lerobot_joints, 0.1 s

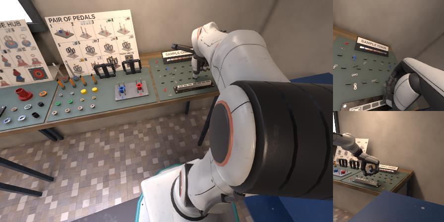R joints 25 -10 118 -27 40 18, 528 -251 47, 5 1 -100, 74 -68 4, 0, tips 24 56 154, 27 75 156, 9 61 96, -14 56 86, -30 55 78. Torso joints 251. Base. Camera 12 109 510, 59 -21 -78, -36 -93 -1
{"j1.pos": 25.4, "j2.pos": -10.4, "j3.pos": 118.2, "j4.pos": -27.2, "j5.pos": 40.2, "j6.pos": 17.9, "grip.pos": 0, "thumb_x.pos": 24.0, "thumb_y.pos": 55.8, "thumb_z.pos": 154.1, "index_x.pos": 26.6, "index_y.pos": 74.5, "index_z.pos": 156.2, "middle_x.pos": 9.4, "middle_y.pos": 61.2, "middle_z.pos": 95.8, "ring_x.pos": -13.8, "ring_y.pos": 56.3, "ring_z.pos": 86.2, "little_x.pos": -29.7, "little_y.pos": 55.4, "little_z.pos": 77.9, "t1.pos": 250.8, "forward.pos": 0.0, "left.pos": 0.0, "turn_left.pos": 0.0}

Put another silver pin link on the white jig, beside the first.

{"j1.pos": 28.2, "j2.pos": -11.3, "j3.pos": 118.9, "j4.pos": -12.2, "j5.pos": 38.3, "j6.pos": -2.9, "grip.pos": 0, "thumb_x.pos": 24.3, "thumb_y.pos": 58.2, "thumb_z.pos": 152.9, "index_x.pos": 26.6, "index_y.pos": 73.2, "index_z.pos": 155.4, "middle_x.pos": 9.3, "middle_y.pos": 61.2, "middle_z.pos": 95.7, "ring_x.pos": -14.1, "ring_y.pos": 56.7, "ring_z.pos": 86.1, "little_x.pos": -29.0, "little_y.pos": 55.2, "little_z.pos": 77.6, "t1.pos": 250.8, "forward.pos": 0.0, "left.pos": -0.1, "turn_left.pos": 0.0}
